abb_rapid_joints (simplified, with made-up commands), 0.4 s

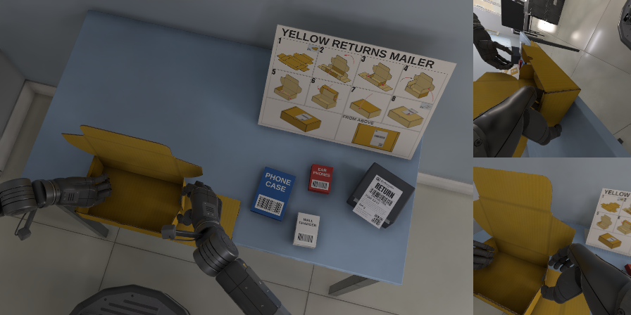R joints 39 60 -50 127 42 -51 71, 438 -147 889, 5 51 -86, 100 1 7, 42, tips 15 18 125, 21 75 126, 4 76 125, -13 77 121, -28 79 110. L joints 41 46 -59 118 46 -53 -43, 448 112 811, 59 9 -80, 2 99 13, 39, tips 15 -25 124, 21 -79 125, 4 -79 125, -12 -75 121, -27 -79 109. Torso joints 275. Base. Camera 189 -330 2082, 31 7 -95, 24 -97 1
T_ROB_R: MoveAbsJ [38.9,59.9,-49.8,126.5,42.4,-51.5,71.4], v10, fine, tool0;
T_ROB_R: g_MoveTo 42.3;
T_ROB_R: Set_thumb [15.1,18.3,124.9];
T_ROB_R: Set_index [20.7,75.5,125.7];
T_ROB_R: Set_middle [4.3,75.8,125.4];
T_ROB_R: Set_ring [-12.6,76.7,121.2];
T_ROB_R: Set_little [-27.9,78.7,109.6];
T_ROB_L: MoveAbsJ [40.7,46.4,-58.6,117.7,45.9,-52.7,-43.1], v10, fine, tool0;
T_ROB_L: g_MoveTo 38.8;
T_ROB_L: Set_thumb [15.0,-25.1,124.1];
T_ROB_L: Set_index [21.1,-79.4,125.0];
T_ROB_L: Set_middle [4.1,-78.5,124.8];
T_ROB_L: Set_ring [-12.2,-75.2,121.3];
T_ROB_L: Set_little [-27.1,-78.6,109.3];
Set_torso [274.6];
Set_base [0.0,0.0,0.0];

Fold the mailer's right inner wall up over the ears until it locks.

T_ROB_R: MoveAbsJ [43.3,67.6,-52.1,123.4,59.2,-45.3,47.1], v150, fine, tool0;
T_ROB_R: g_MoveTo 28.0;
T_ROB_R: Set_thumb [15.1,24.4,123.4];
T_ROB_R: Set_index [20.7,69.5,124.7];
T_ROB_R: Set_middle [4.4,72.0,124.4];
T_ROB_R: Set_ring [-12.6,73.3,121.2];
T_ROB_R: Set_little [-27.9,75.7,109.5];
T_ROB_L: MoveAbsJ [47.7,42.0,-58.6,109.4,62.9,-62.1,-44.0], v100, fine, tool0;
T_ROB_L: g_MoveTo 48.8;
T_ROB_L: Set_thumb [14.8,-16.2,124.0];
T_ROB_L: Set_index [21.1,-79.9,125.0];
T_ROB_L: Set_middle [4.1,-78.3,124.9];
T_ROB_L: Set_ring [-12.2,-78.0,121.3];
T_ROB_L: Set_little [-27.6,-80.7,109.2];
Set_base [-0.1,0.0,0.0];
